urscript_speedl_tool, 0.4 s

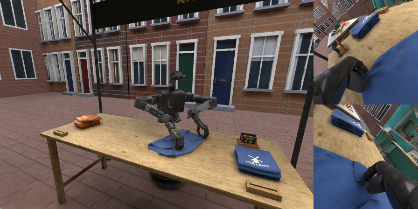R 165 523 929, 11 99 -9, 51 -13 -85, 0, tips 16 45 122, 21 58 126, 4 56 125, -12 52 122, -28 54 109. L 376 531 1110, -2 100 -7, -72 3 69, 9, tips 16 -40 120, 21 -62 123, 4 -66 123, -12 -66 122, -28 -68 109. Base. Camera 545, 0 22 98, 100 0 0

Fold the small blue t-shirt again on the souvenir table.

speedl(in_tool([0.000, 0.000, 0.000, 0.00, 0.00, 0.00]), a=5) # right
rq_move(255) # right
set_thumb([0.000, 0.000, 0.000]) # right
set_index([0.000, 0.000, 0.000]) # right
set_middle([0.000, 0.000, 0.000]) # right
set_ring([0.000, 0.000, 0.000]) # right
set_little([0.000, 0.000, 0.000]) # right
speedl(in_tool([0.001, 0.017, 0.003, 0.00, 0.00, 0.00]), a=5) # left
rq_move(255) # left
set_thumb([0.000, -0.009, -0.003]) # left
set_index([0.000, 0.009, -0.002]) # left
set_middle([0.000, 0.009, -0.001]) # left
set_ring([0.000, 0.012, 0.000]) # left
set_little([-0.001, 0.009, 0.000]) # left
set_base([0.000, 0.000, 0.000])
